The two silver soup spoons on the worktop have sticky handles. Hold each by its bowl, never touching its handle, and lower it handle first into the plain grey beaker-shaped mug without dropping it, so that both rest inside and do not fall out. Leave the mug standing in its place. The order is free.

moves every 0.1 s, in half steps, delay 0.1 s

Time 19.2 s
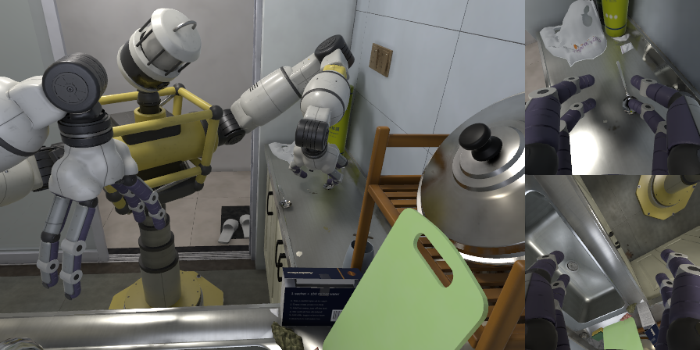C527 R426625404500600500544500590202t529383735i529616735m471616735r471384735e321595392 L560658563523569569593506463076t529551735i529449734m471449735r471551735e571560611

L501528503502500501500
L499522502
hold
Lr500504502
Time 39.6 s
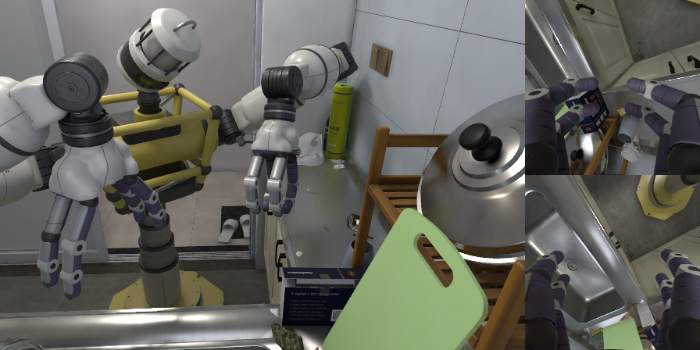C527 R426625404500600500544500590202t529383735i529616735m471616735r471384735e322594392 L509635455492590458536542583055t529540717i529460718m471460717r471540717e571564594

L453514532517534514500e513534468
L456516538519534512500e512534470
L462516544521532511500e511532469
L471514545521530511500e508528469
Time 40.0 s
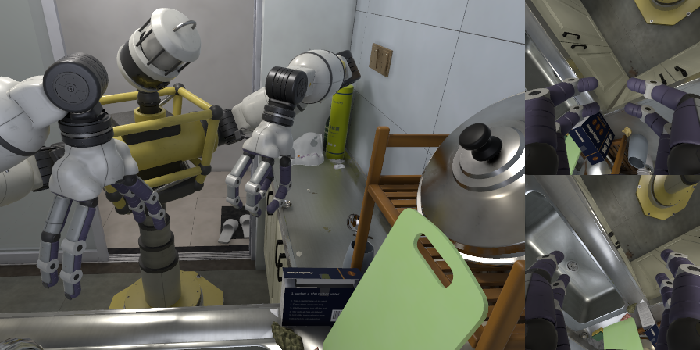C527 R426625404500600500544500590202t529383735i529616735m471616735r471384735e321595392 L498638462477593473553535577055t529540717i529460718m471460717r471540717e574570588

L478514550522532510500e506528468
L487516553523532508500e505528470
L495516556523532508500e504526472
L506516561525532506500
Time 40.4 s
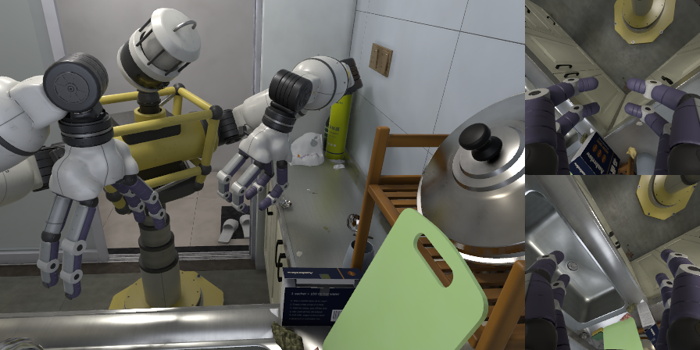C527 R426625404500600500544500590202t529383735i529616735m471616735r471384735e321595392 L493640474467594493567528569055t529540717i529460718m471460717r471540717e576576583

L514514564526532505500
L520514565527532503500
L523516565526532500500e501518477
L531516563526530500500e498512477
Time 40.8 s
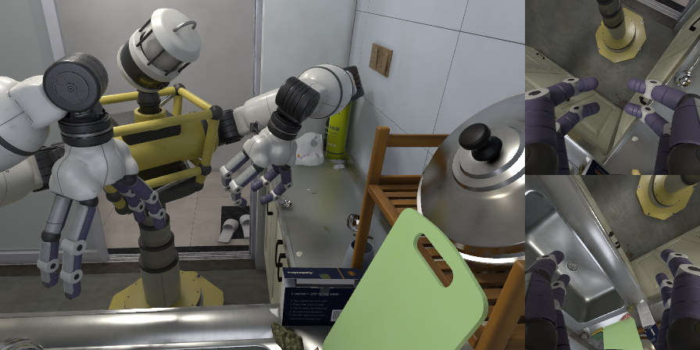C527 R426625404500600500544500590202t529383735i529616735m471616735r471384735e321595392 L495643488465592516581521555055t529540717i529460718m471460717r471540717e577581580

L538514563527530498500e497510479
L548516562528532497500e498516477
L557518560528532497500e500518478
L566518559528530494500e500516481
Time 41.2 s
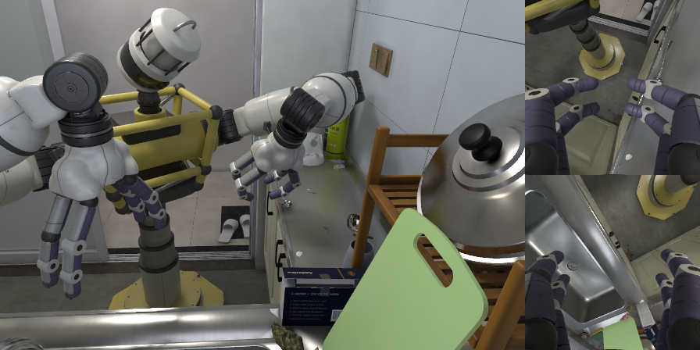C527 R426625404500600500544500590202t529383735i529616735m471616735r471384735e321595392 L503646503471588538591514539055t529540717i529460718m471460717r471540717e578584577

L573518561527530491500e494494491
L567524562525530490500e479456503
L555528562523526491500e468430513
L540532564517520492500e470430521
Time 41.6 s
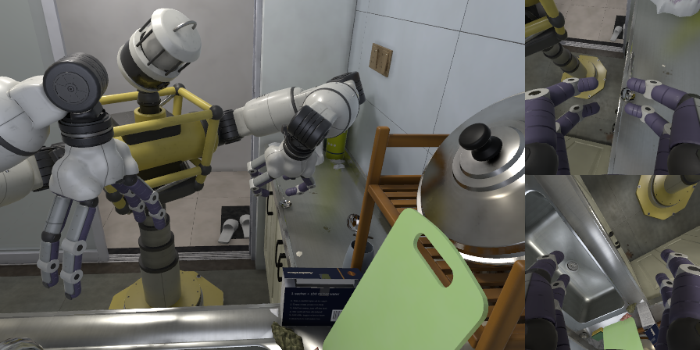C527 R426625404500600500544500590202t529383735i529616735m471616735r471384735e321595392 L518650517483580557598506521055t529540717i529460718m471460717r471540717e578583578

L528536561510514492500e485456524
L516530549506510494500e499484521
L509524534503506495500
L504514517
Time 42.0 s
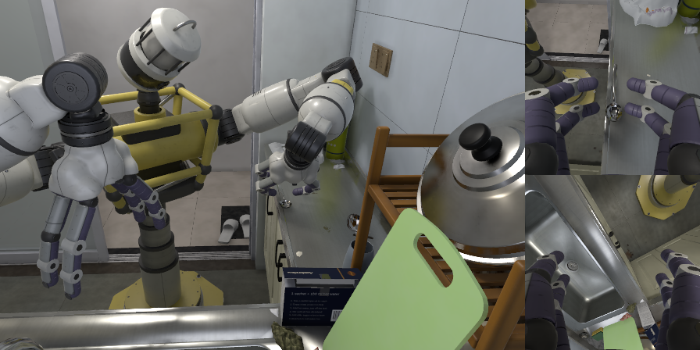C527 R426625404500600500544500590202t529383735i529616735m471616735r471384735e321594392 L525656530492575566599501511055t529540717i529460718m471460717r471540717e575574583

hold
hold
L500500500
L501502503t500498497i500505493m500505493r500496493
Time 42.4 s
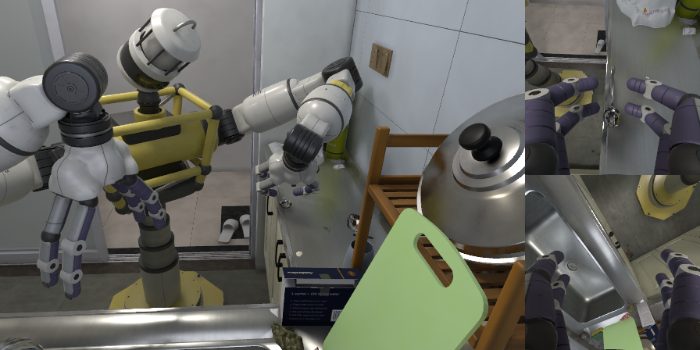C527 R426625404500600500544500590202t529383735i529616735m471616735r471384735e321594392 L525658532494574566600500510055t529540717i529460718m471460717r471540717e575575584

L500506507502502501500t500496493
L499514513r500496494
L499520513503502499500i500503498m500503498r500496498
L500522512i500504499m500504500r500495500
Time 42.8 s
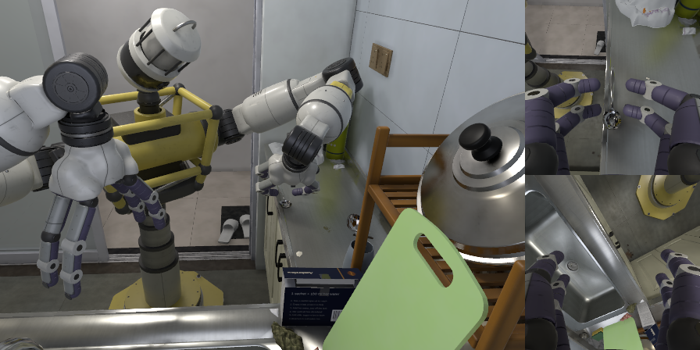C527 R426625404500600500544500590202t529383735i529616735m471616735r471384735e321594392 L525660534494574567600500509046t529536711i529465711m471465711r471535711e576576584

L498522506t500499500i500504500m500504500
L501522503t500501504i500502500m500502500r500499500
L500520500t500495499i500509496m500509496r500492496e500504496
L501518498t500496499i500501500m500501500r500499500
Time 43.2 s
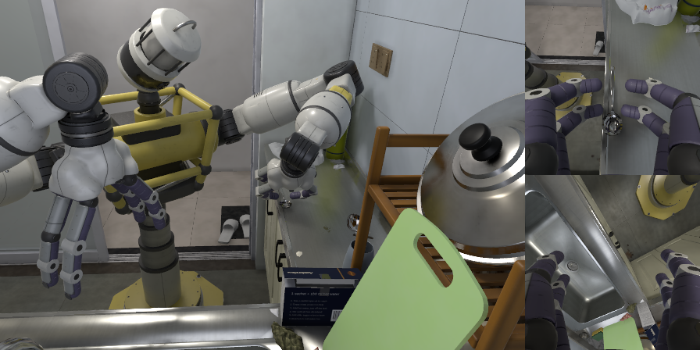C527 R426625404500600500544500590202t529383735i529616735m471616735r471384735e321594392 L525664536495573568600499508042t529536711i529468711m471468710r471531710e577578583

Lt500497498
L500504500t500498500r500504502
hold
hold
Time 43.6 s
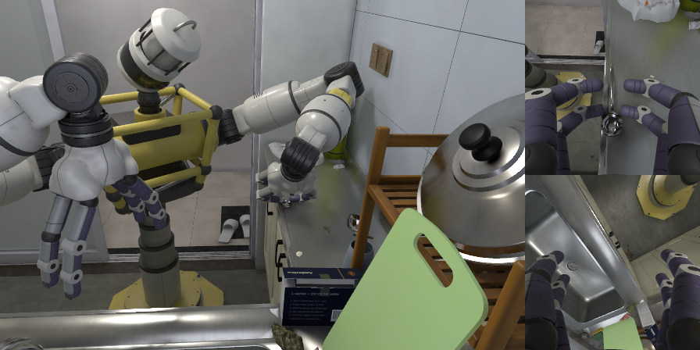C527 R426625404500600500544500590202t529383735i529616735m471616735r471384735e321594392 L525667535495573568600500508036t529532710i529470710m471470710r471530710e577578583

L503500492t500499500
L504500483500498500500t500497499i500504499m500504499r500496499
L506500475500496500500t500497500i500503500m500503500r500496500
L512502470496492500500t500496499i500505498m500504498r500495498
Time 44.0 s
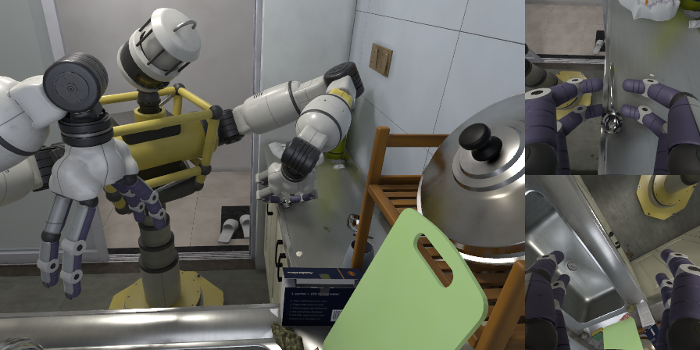C527 R426625404500600500544500590202t529383735i529616735m471616735r471384735e321594392 L525667534494573568600500509034t529530710i529470710m471470710r471531710e577579582

L520502458491488499500t500494497i500509496m500509496r500491496e498500496
L526502448489486498500t500493496i500511494m500512494r500489494e498498496
L528502442488486497500t500494498i500508497m500509497r500492497e500504496
L528502442485486497500t500504503i500494504m500494504r500506504e499502497
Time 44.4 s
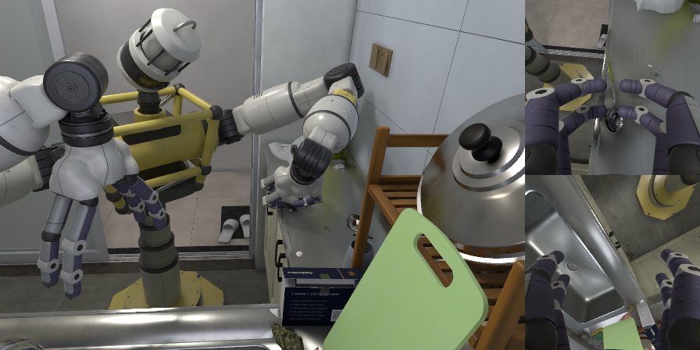C527 R426625404500600500544500590202t529383735i529616735m471616735r471384735e322594392 L529667525489576564599500517018t529523707i529479707m471479707r471522707e577579580

L527504444485488497500m500489506r500510506e499500497
L526504441484490495500r500512506e498498496
L525504442484492495500m500496501r500505502e497500493
L524504444483492494500m500501500r500500499e498500496
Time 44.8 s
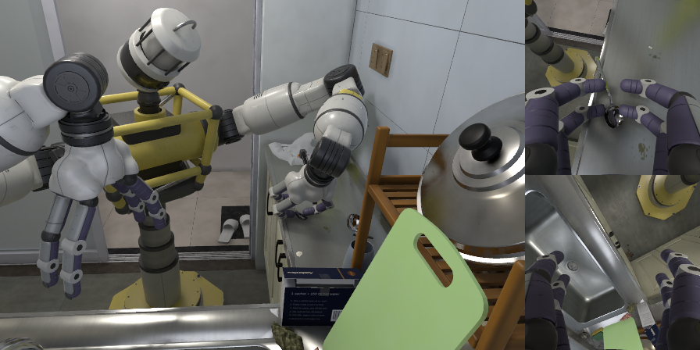C527 R426625404500600500544500590202t529383735i529616735m471616735r471384735e321594392 L535668512485582555596500526027t529527710i529474710m471472711r471528711e576580578

L521504452486494496500i500499500r500498499e498498496
L513502468491496496500t500505500i500494500m500496500r500503499
L506498487493498496500t500511505i500486507m500487507r500512507
L501494503t500511506
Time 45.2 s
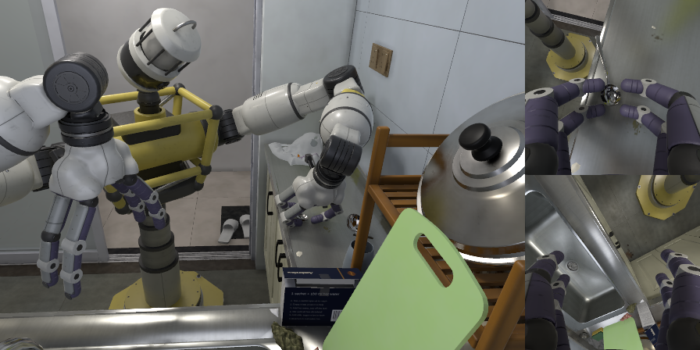C527 R426625404500600500544500590202t529383735i529616735m471616735r471384735e321594392 L539669502484586548595500531030t529528710i529472710m471472711r471529711e576580576

L498486506496500500500
L500484500496500500500m500493504r500505503
L504478486m500498501r500501501
L507474474500498500500t500501500
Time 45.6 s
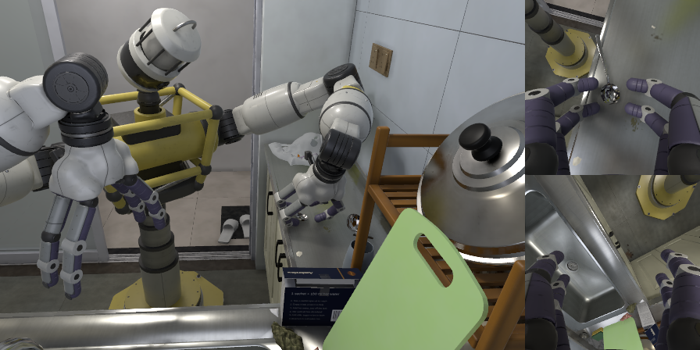C527 R426625404500600500544500590202t529383735i529616735m471616735r471384735e321594392 L539666502485588545595500532053t529539716i529460717m471460718r471540718e576579579

L509480470t500500499m500501499
L508490477500498500500t500501501e489494481
L503498488
hold
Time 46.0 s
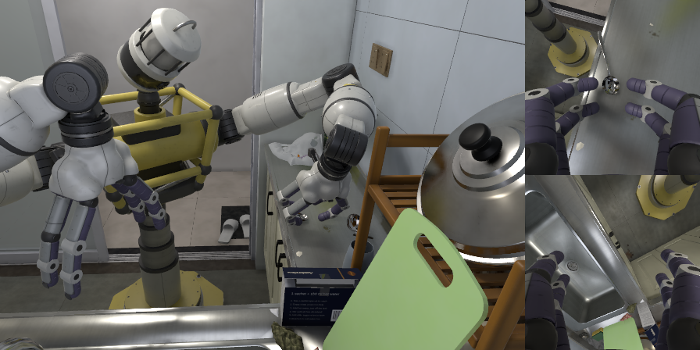C527 R426625404500600500544500590202t529383735i529616735m471616735r471384735e321594392 L541662496484588545594500533054t529539716i529460717m471459718r471541718e574578575

hold
hold
L494500513
L490498527502502501500
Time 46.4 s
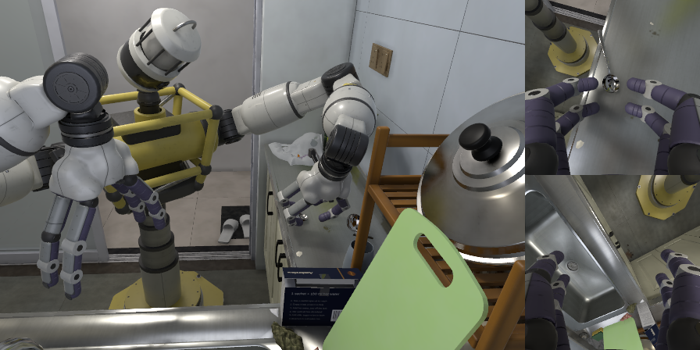C527 R426625404500600500544500590202t529383735i529616735m471616735r471384735e321594392 L541662496484588544594500533055t529540717i529460717m471460718r471541718e574578574

L486498544503506499500
L483498549504506500500e508494529
L482504546503504502500e507496526
L488512537503504502500e509502520
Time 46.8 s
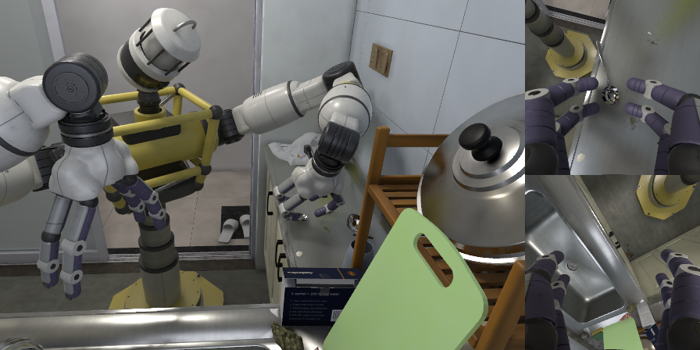C527 R426625404500600500544500590202t529383735i529616735m471616735r471384735e321595392 L538662504486588546595499530055t529540717i529460717m471460718r471541718e575577580

L492520523e508508510
L497522508503500502500e506510499
L500522500e504512493
L501520498e503508495
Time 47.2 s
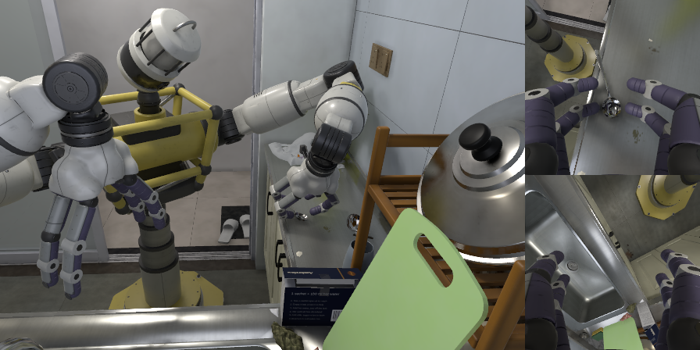C527 R426625404500600500544500590202t529383735i529616735m471616735r471384735e321595392 L536665509487587547596499528055t529540717i529460717m471460718r471541718e577578583

L500512500
hold
hold
hold
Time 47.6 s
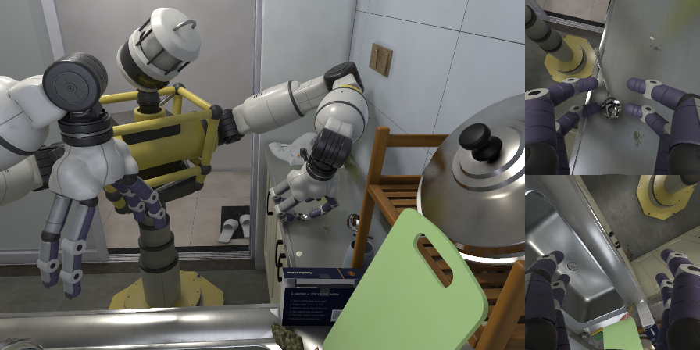C527 R426625404500600500544500590202t529383735i529616735m471616735r471384735e321594392 L536667509486587548596500528055t529540717i529460717m471460717r471541717e577579582

L500510500t500498497i500503495m500503495r500497495
L500514500t500497498i500502499m500503499r500497499
L502516501t500495499i500508498m500508498r500492498
L503512502t500493498i500511497m500511498r500489498
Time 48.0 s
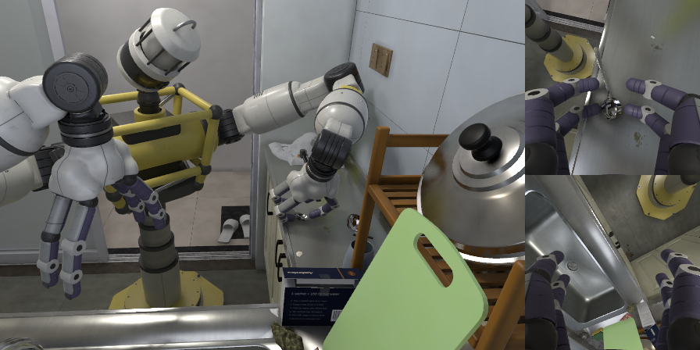C527 R426625404500600500544500590202t529383735i529616735m471616735r471384735e321594392 L536668509486587548596500528050t529538715i529462715m471462714r471538714e577579582

L506514502t500491497i500516494m500515495r500484495
L508512503i500511495m500511496r500489496
Lt500496498i500507497m500507498r500493498
Lt500497499i500504498m500504499r500496499
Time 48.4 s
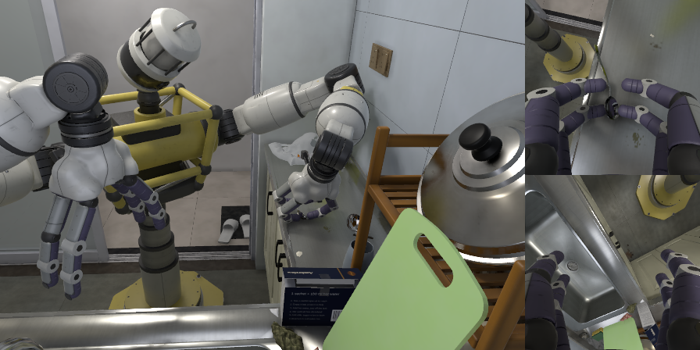C527 R426625404500600500544500590202t529383735i529616735m471616735r471384735e321594392 L538669509486587548596500528026t529529713i529477710m471476709r471524709e578580583

Lt500492496i500515492m500516493r500484493
L500504500t500486493
Lt500487493i500512494m500513494r500486494
Lt500490496i500507499m500508498r500491497
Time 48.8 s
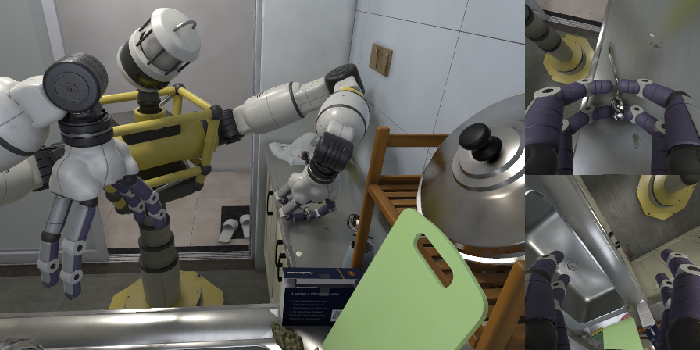C527 R426625404500600500544500590202t529383735i529616735m471616735r471384735e321594392 L538670510486587548596500528002t529518707i529490703m471487705r471513705e578580583

Lt500496500i500502502m500507499r500493499
Lt500505505i500489508m500492507r500508506
L500494500m500490507r500509507
L499490502t500505503m500489506r500510506
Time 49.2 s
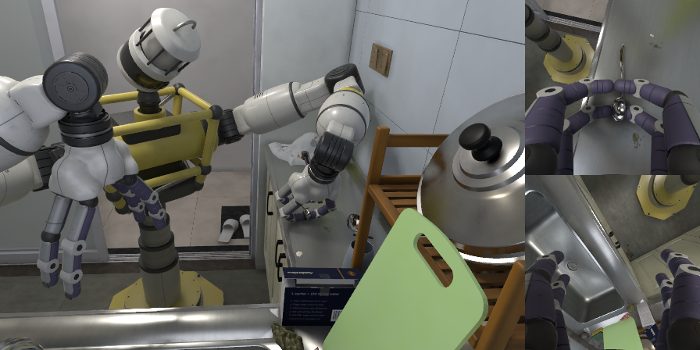C527 R426625404500600500544500590202t529383735i529616735m471616735r471384735e321594392 L538670509486587548596500528002t529516709i529488707m471486708r471515708e578580582

L499488502m500492504r500508504
L500490500m500499500r500502500
Lm500503498r500498498
L500498500r500496498
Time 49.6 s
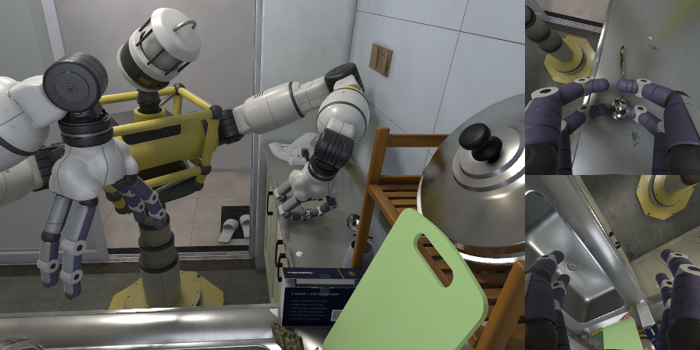C527 R426625404500600500544500590202t529383735i529616735m471616735r471384735e321594392 L537667510486587548596500529012t529519711i529481710m471477713r471523713e578580583

Lt500495500i500505500m500507498r500493498
Lr500494499
Lm500505500r500494499
Lt500497500i500505500m500505500r500495500
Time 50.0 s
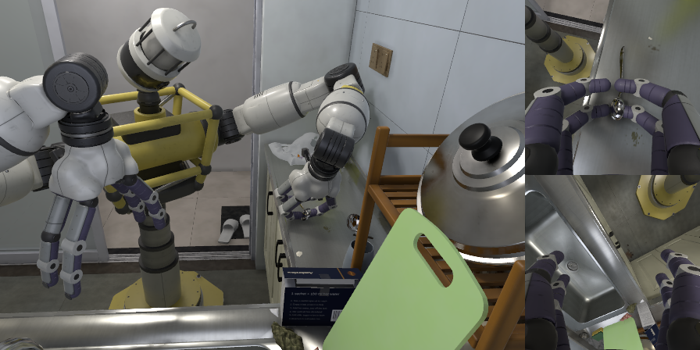C527 R426625404500600500544500590202t529383735i529616735m471616735r471384735e321594392 L537667510486587548596500528004t529515711i529485710m471484710r471516711e578580583

Lt500497500i500505500m500499500r500495500
Lt500496500m500499500r500501500
Lt500496500i500503500r500501500
Lt500499499i500503498m500506498r500496498
